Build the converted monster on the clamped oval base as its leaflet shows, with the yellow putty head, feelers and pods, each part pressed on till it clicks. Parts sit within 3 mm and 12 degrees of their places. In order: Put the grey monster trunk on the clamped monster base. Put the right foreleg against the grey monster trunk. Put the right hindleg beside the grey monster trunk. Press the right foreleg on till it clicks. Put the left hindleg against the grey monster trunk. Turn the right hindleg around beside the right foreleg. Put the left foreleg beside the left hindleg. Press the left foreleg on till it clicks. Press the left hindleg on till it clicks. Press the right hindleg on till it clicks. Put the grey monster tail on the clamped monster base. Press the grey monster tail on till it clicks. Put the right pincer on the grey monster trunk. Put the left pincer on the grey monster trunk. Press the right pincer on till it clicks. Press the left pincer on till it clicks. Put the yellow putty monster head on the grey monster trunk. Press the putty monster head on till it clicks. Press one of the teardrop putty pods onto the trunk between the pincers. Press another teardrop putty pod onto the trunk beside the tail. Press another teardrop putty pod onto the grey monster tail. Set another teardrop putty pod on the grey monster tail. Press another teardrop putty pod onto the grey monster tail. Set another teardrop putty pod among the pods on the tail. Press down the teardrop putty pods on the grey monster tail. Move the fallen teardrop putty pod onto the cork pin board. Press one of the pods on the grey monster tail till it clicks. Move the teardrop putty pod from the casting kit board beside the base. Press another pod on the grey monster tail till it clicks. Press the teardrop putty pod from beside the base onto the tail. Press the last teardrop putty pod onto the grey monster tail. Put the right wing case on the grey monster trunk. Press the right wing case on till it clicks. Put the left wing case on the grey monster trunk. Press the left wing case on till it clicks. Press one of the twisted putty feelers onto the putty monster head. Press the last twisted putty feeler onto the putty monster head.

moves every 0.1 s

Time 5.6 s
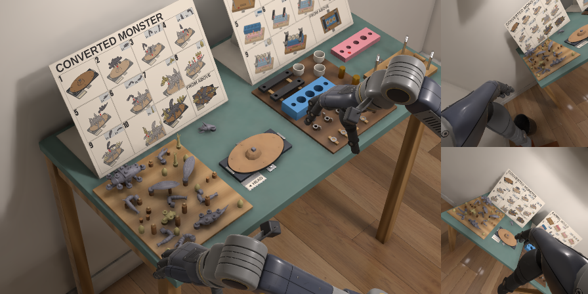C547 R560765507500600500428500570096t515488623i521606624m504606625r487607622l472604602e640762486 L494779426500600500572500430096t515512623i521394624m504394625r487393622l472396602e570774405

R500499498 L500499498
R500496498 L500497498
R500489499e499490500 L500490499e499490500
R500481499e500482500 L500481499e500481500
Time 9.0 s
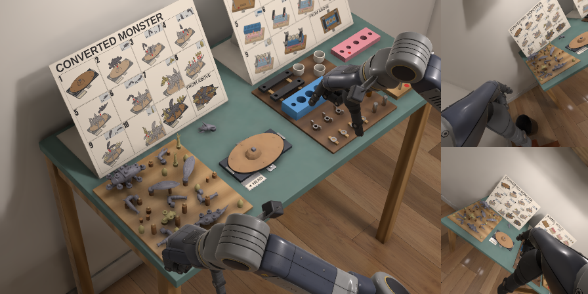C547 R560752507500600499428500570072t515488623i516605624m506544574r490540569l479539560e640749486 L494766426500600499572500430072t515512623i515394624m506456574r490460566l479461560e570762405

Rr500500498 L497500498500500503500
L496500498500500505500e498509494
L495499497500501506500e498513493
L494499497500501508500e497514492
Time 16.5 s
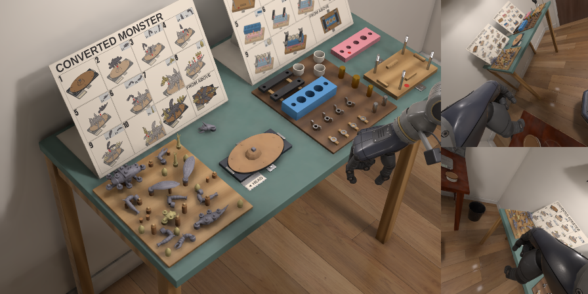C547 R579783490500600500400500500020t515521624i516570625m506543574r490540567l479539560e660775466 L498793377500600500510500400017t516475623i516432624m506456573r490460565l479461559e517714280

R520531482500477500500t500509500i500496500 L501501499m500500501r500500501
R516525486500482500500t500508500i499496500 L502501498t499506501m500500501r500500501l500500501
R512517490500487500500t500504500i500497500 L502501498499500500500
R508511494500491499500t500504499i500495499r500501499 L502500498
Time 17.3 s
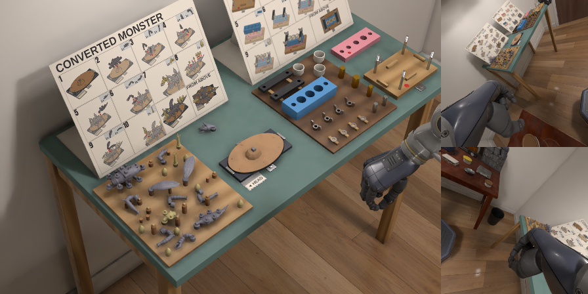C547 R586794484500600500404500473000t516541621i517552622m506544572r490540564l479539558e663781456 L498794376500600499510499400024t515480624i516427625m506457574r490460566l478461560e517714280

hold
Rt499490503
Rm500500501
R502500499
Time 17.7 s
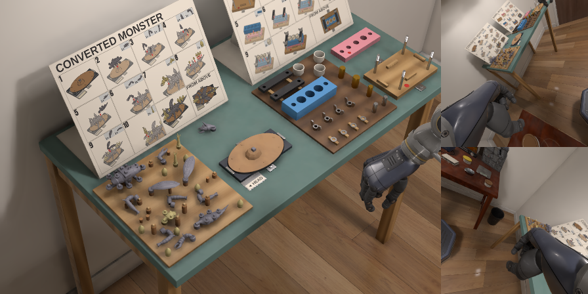C547 R586794484500600500404500473007t515530624i515562625m506544574r490540566l478539559e663781456 L498794376500600499510499400024t515480624i516427625m506457574r490460566l478461560e517714280

hold
hold
hold
B502499500
B508496499
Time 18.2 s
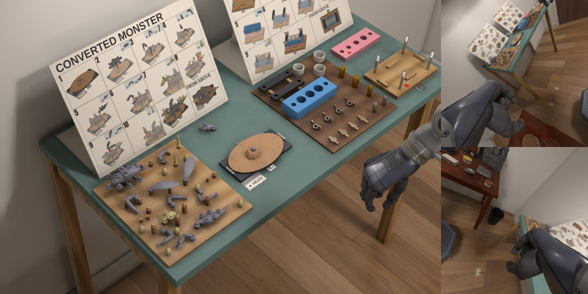C547 R586794484500600500404500473008t515530625i515562625m506544574r490540566l478539560e663782456 L498794376500600499510499400024t515480624i516427625m506457574r490460566l478461560e516714281

B516492498
B524489498
B532485497
R500501503 B539481496
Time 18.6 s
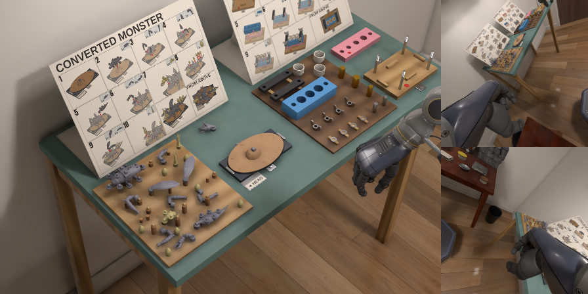C547 R582794497500600500404500474008t515530625i515562625m506544574r490540566l478539559e660782466 L494794389500600500509500400024t515480624i516427625m506457574r490460566l478461560e512714291

L500500502 B545478495
B550476495
B554474494
B557472494
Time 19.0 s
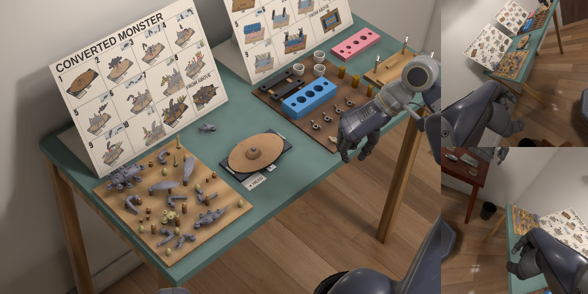C547 R576794521500600500403500475008t515530625i515562625m506544574r490540566l478539560e654782488 L486794415500600499507499400024t515480624i516427625m506457574r490460566l478461560e503714316

B559471494
B560471494
B559472494
R501499499 B557473494
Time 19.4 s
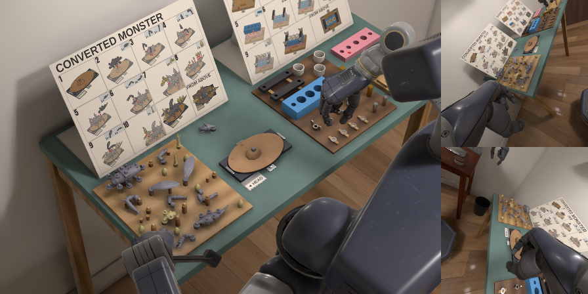C547 R569794549500600500403500477008t515530625i515562625m506544575r490540566l478539559e646781514 L477794445500600499506499400024t515480624i516427625m506457574r490460566l478461560e492714345

B553474494
B549476495
B544479495
B538482496
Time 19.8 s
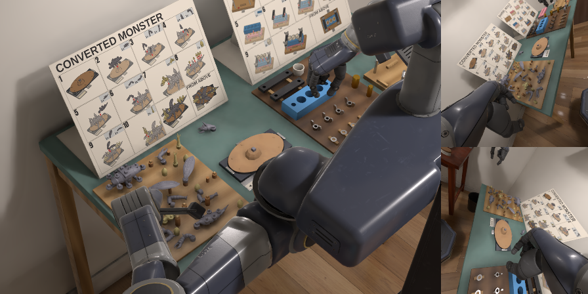C547 R564794572500600500402500479008t515530625i515562625m506544575r490540566l478539560e640782536 L470794469500600499504499400024t515480624i516427625m506457574r490460566l478461560e484714369

B531485497
B524489498
B515493498
B507496499
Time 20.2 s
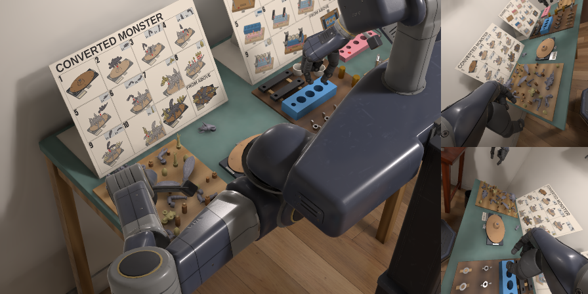C547 R562794582500600500402500479008t515530625i515562625m506544575r490540566l478539560e637782547 L467794479500600499503499400024t515480624i516427625m506457574r490460566l478461560e480714381

hold
hold
hold
hold
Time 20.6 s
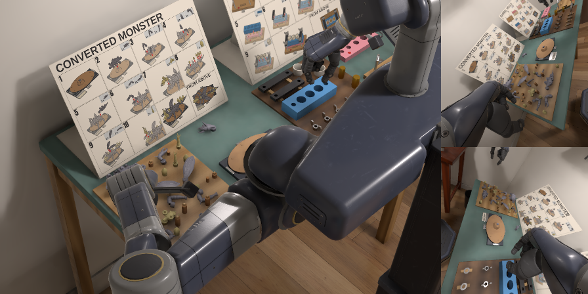C547 R562794581500600500402500479008t515530625i515562625m506544574r490540566l478539560e637782548 L468794479500600499503499400024t515480624i516427625m506457574r490460566l478461560e480714382

hold
hold
hold
hold
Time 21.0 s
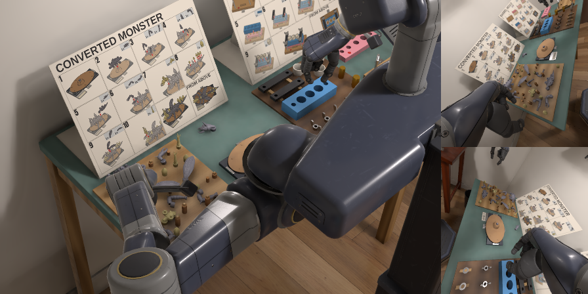C547 R562794581500600500402500479008t515530625i515562625m506544574r490540566l478539560e637781548 L467794479500600499503499400024t515480624i516427625m506457574r490460566l478461560e479714382

hold
L499494505500498500500
L496489512500495500500
L491492524500490500500
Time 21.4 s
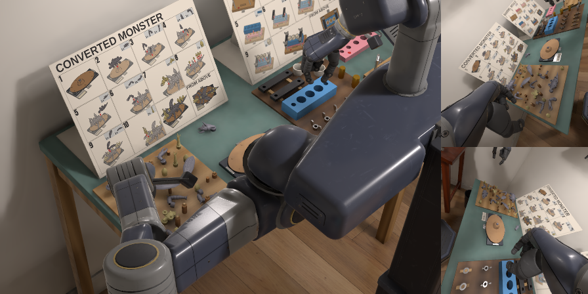C547 R562794581500600500402500479008t515530625i515562625m506544575r490540566l478539560e637781548 L467792481500600499507499400024t515480624i516427625m506457574r490460566l478461560e478712384

L486497536500486500500e470489538
L483499547500482500500e465502546
L480499554501479501500e465512550
L478499556501478501500e469517555
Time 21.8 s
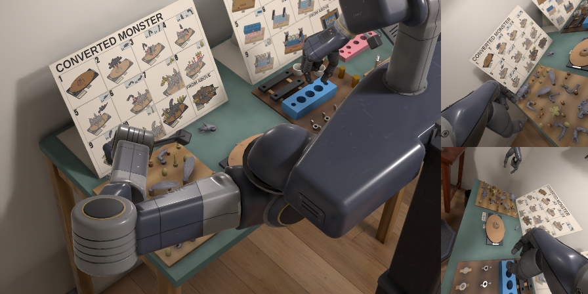C547 R562794581500600500402500479008t515530625i515562625m506544575r490540566l478539560e637781548 L458791504500600499536499407024t515480624i516427625m506457574r490460566l478461560e463711403

L478499556501477501500e474517559
L479503556501477500500e479520560
L481509552500479500500e485520560
L486527537500485501500e492526549
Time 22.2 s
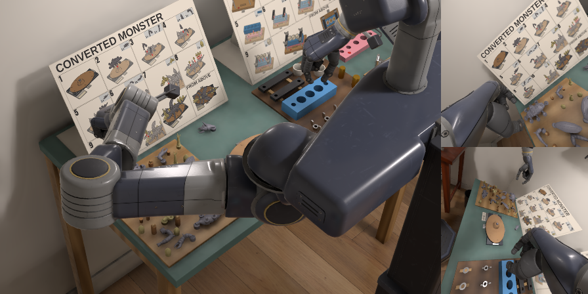C547 R562794581500600500402500479008t515530625i515562625m506544575r490540566l478539560e637781548 L449794528501600500563499422024t515480624i516427625m506457574r490460566l478461560e454719429

Re500502502 L492543521500491501500e497533532
L496546507e500534518
L499539500501498501500e501527508
L501530497
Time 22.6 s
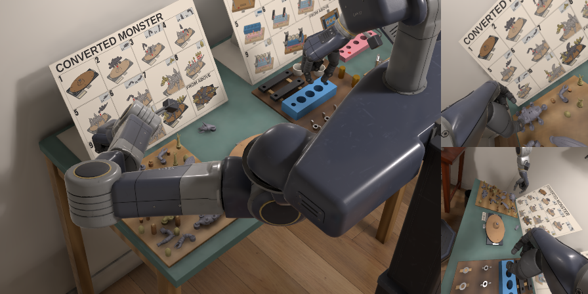C547 R562794581500600500402500479008t515530625i515562625m506544575r490540566l478539560e637781548 L447813531500600500567500426024t515480624i516427625m506457574r490460566l478461560e453731438

L501520498
L500509499
hold
hold
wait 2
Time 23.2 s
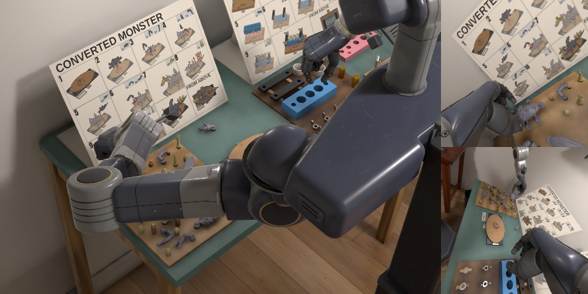C547 R562794581500600500402500479008t515530625i515562625m506544575r490540566l478539560e637782548 L447816531500600500567500426024t515480624i516427625m506457574r490460566l478461560e454735438

L501505498500501500500
L501510497
L500512497
L500510498
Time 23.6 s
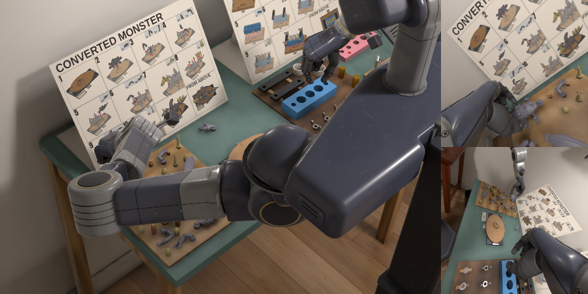C547 R562794581500600500402500479008t515530625i515562625m506544575r490540566l478539560e637782548 L447820530500600500567500425024t515480624i516427625m506457574r490460566l478461560e454738438

L500508499
L501506500
hold
hold
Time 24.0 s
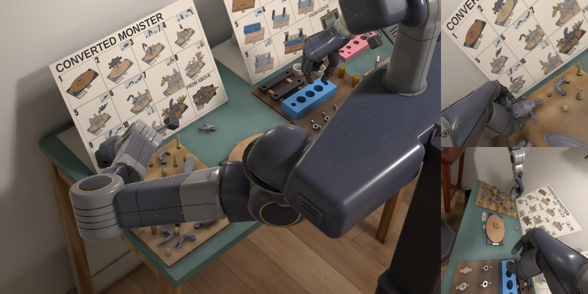C547 R562794581500600500402500479008t515530625i515562625m506544575r490540566l478539560e637782548 L447823530500600500567500426024t515480624i516427625m506457574r490460566l478461560e455740438

hold
Lt500495500i499504500
hold
Lt500495500i500504500
Lt500496500i500505500
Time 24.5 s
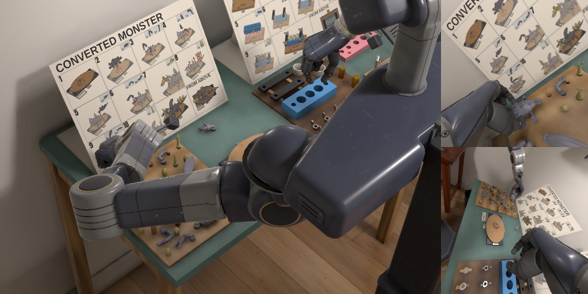C547 R562794581500600500402500479008t515530625i515562625m506544575r490540566l478539560e637782548 L447823530500600500567500426018t515476624i515430625m506457574r490460566l478461560e455740438

L500500499t500499500i500501500
Lt501496499i501505499m500500499r500500499l501500499
Lt501491498i501509498m500500497r500500497l501500497
Lt501488497i501511497
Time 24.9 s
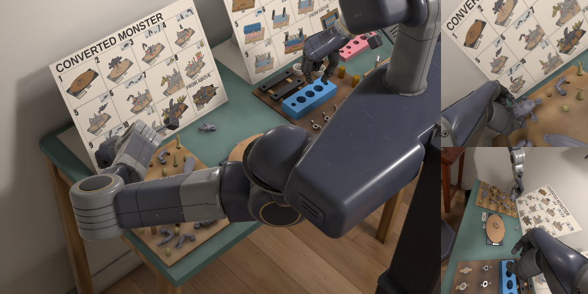C547 R562794581500600500402500479008t515530625i515562625m506544575r490540566l478539560e637782548 L447823530500600500567500426016t515475624i515431625m506457572r490460564l479461558e455740438

Lm500500497r500500497l501500497
Li501511497m500500497r500500497l501500497
L501498499t501488498m500500497
L501495499m500500497r500500497l500500498e499493503
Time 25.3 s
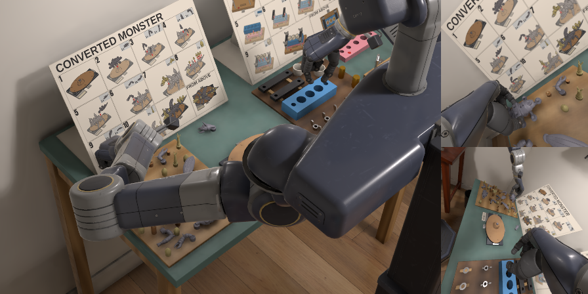C547 R562794581500600500402500479008t515530625i515562625m506544575r490540566l478539560e637782548 L447823530500600500567500426016t515475624i515432625m506457569r490460561l479461555e455740438

L500490499i502511498m500500497r500500497l500500498e498489502
L501486499e498489500
L502480500m500500497r500499498l500499498e498487498
L504471501
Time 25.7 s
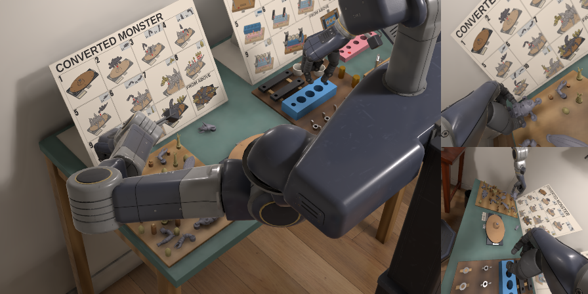C547 R562794581500600500402500479008t515530625i515562625m506544575r490540566l478539560e637782548 L447815531500600500567500426016t515474625i515431625m506456565r490460558l479460552e454735438

L518474505499500499500
L539486510t500489497m500499498r500499499l500499499
L554496515e502507527
L559499518e505509537
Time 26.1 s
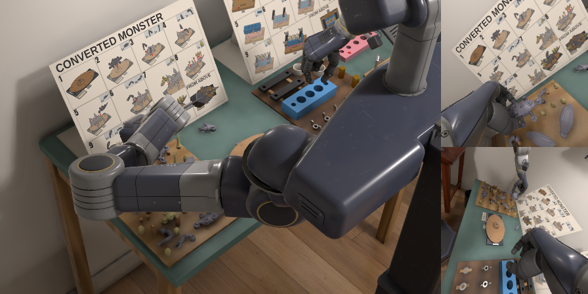C547 R562794581500600500402500479008t515530625i515562625m506544575r490540566l478539560e637782548 L465810536501600500567499426016t515474624i515431625m506456563r490459557l478459551e454734444

L561500518t501489497r499499499l500499499e508511541
L561500518e512512545
L560499517e515513545
L560499517e520510548
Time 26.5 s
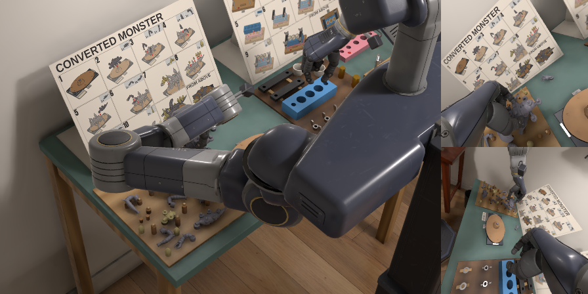C547 R562794581500600500402500479008t515530625i515562625m506544575r490540566l478539560e637782548 L491810544501600500567499426016t515474624i515431625m506455563r490458556l478458551e458739463

L560500517e525509549
L559499517e529510547
L556499516e531510542
L550500514e531508536
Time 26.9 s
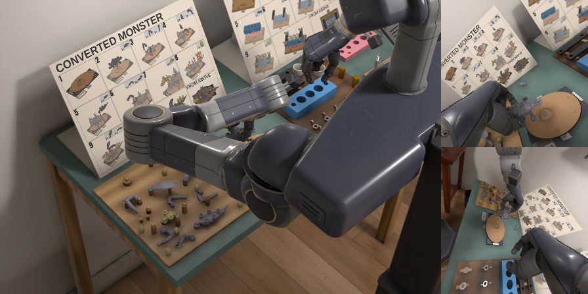C547 R562794581500600500402500479008t515530625i515562625m506544575r490540566l478539560e637782548 L516810552501600499567499426016t515474624i515431625m506455563r490458556l478458551e471743483

L535505509e525507525
L517514503e514509511
L504518500e506510502
L500516499e503508500
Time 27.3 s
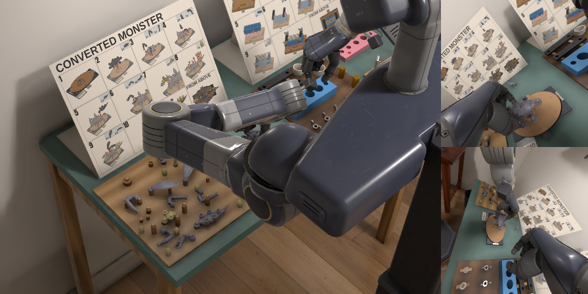C547 R562794581500600500402500479008t515530625i515562625m506544575r490540566l478539560e637781548 L523815554501600499567499426016t515474624i515431625m506455563r490458556l478458551e478746490

L499510498
L500504498501500500500
L500500499
hold
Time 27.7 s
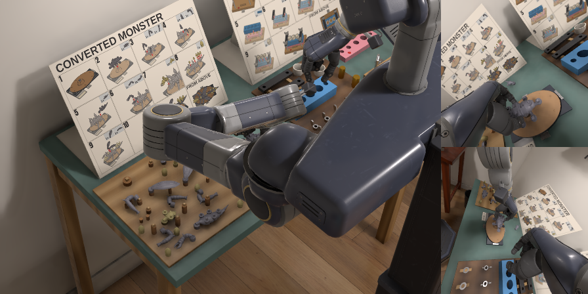C547 R562794581500600500402500479008t515530625i515562625m506544575r490540566l478539560e637782548 L523818554501600500567499426016t515474624i515431625m506455563r490458556l478458551e478748490

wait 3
L499499498
Lt502489498m500499500r500499499
hold
hold
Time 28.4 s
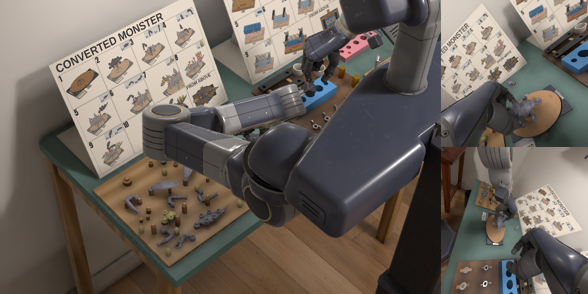C547 R562794581500600500402500479008t515530625i515562625m506544575r490540566l478539560e637782548 L523818554501600500567499426017t516474624i515431625m506455563r490457556l478458550e478748489

hold
L501499498501499501500
L501499498502499501500
L501500498
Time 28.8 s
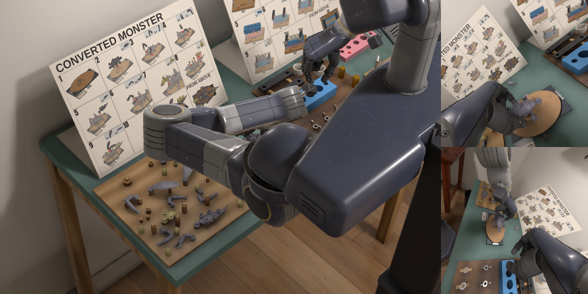C547 R562794581500600500402500479008t515530625i515562625m506544575r490540566l478539560e637782548 L523818554500600502568501426017t516474624i515431625m506455563r490457556l478458550e479748490

L500500499501500501500
hold
L500500498
L500502498
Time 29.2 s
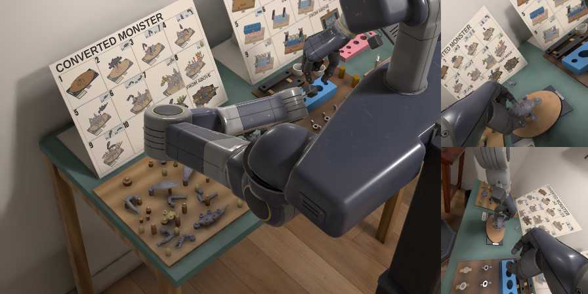C547 R562794581500600500402500479008t515530625i515562625m506544575r490540566l478539560e637782548 L523818554499600502568502426017t516474624i515431625m506455563r490457556l478458550e479748490

L500503499
L500502499
L500502499
L500502499
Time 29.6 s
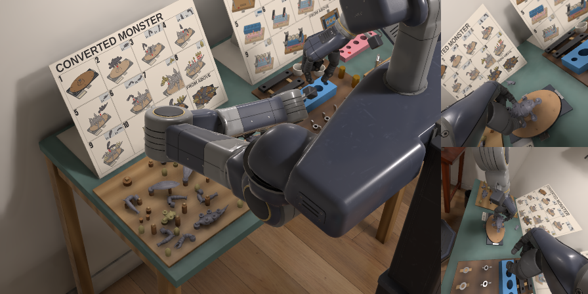C547 R562794581500600500402500479008t515530625i515562625m506544575r490540566l478539560e637782548 L523820554499600502567502426017t516474624i515431625m506455563r490457556l478458550e479749490

L500501498
hold
hold
hold
Lt502478493i503522493m500501501r500500501l501501501
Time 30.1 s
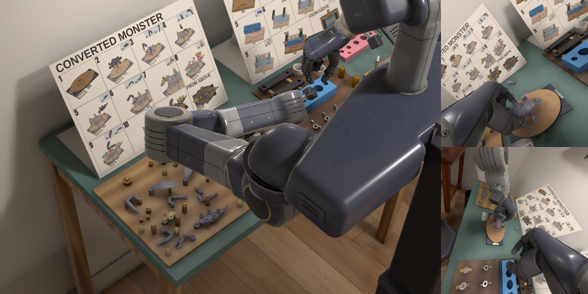C547 R562794581500600500402500479008t515530625i515562625m506544575r490540566l478539560e637782548 L523820554499600502568502426017t516474624i515431625m506455563r490457556l478458550e479749490

Lt504465485i506535485m500501502r500500502l501501502
Lt505458480i507541479m500500501r500500501l500500501
Lt505458480i508542479
L500500499i509542478m500500499r500499499
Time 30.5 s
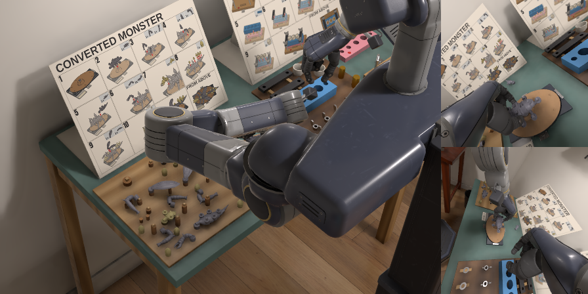C547 R562794581500600500402500479008t515530625i515562625m506544575r490540566l478539560e637782548 L523820554499600502567502426014t516472624i515431625m506455564r490457557l478458552e479749490

L500502499m500500499
L500503499
L500503499
L500505499
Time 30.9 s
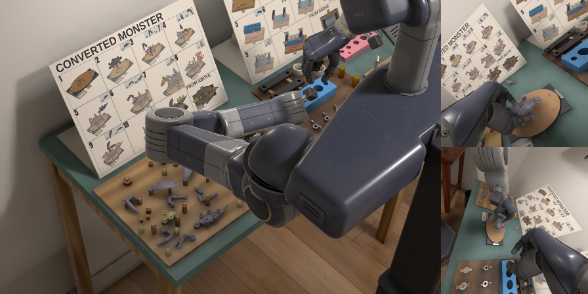C547 R562794581500600500402500479008t515530625i515562625m506544575r490540566l478539560e637782548 L523820554499600502568502426014t516472624i515432625m506455563r490457556l478458551e479750490

L500507499
L499508499
L499510499
L499511499
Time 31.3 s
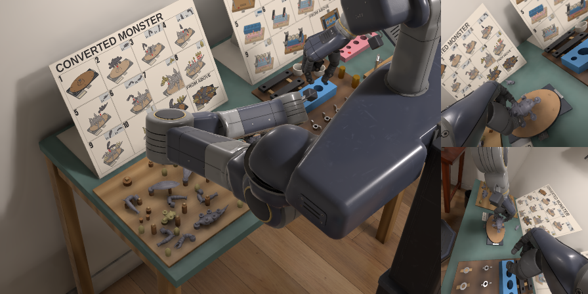C547 R562794581499600500402500479008t515530625i515562625m506544575r490540566l478539560e637781548 L523821554499600503567503426015t516473624i515432625m506455563r490457556l478458551e479750489

L500512499
Li508541480r500500499l500500499
hold
L499504499
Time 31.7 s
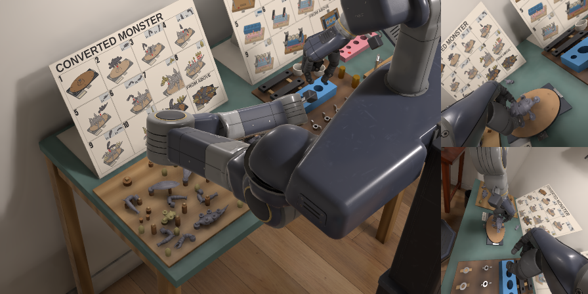C547 R562794581500600500402500479008t515530625i515562625m506544575r490540566l478539560e637781548 L523822554499600502568502426014t516472624i515432624m506455563r490457556l478458551e480751489

L499500499e500498501
L500497499e499494502
L500494499
L500492499
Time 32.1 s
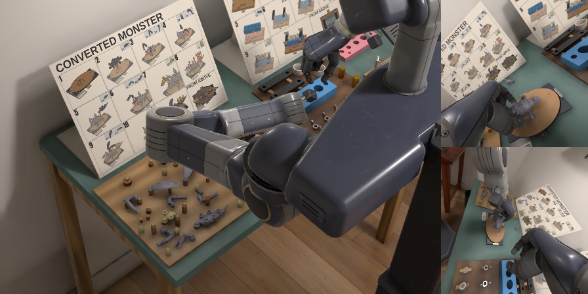C547 R562794582500600500402500479008t515530625i515562625m506544575r490540566l478539560e637782548 L523822554499600501568502426014t516472624i515432625m506455563r490457556l478458551e479750490

L500490499
hold
hold
Lt503467486i506533486
Lt501488497i502512497
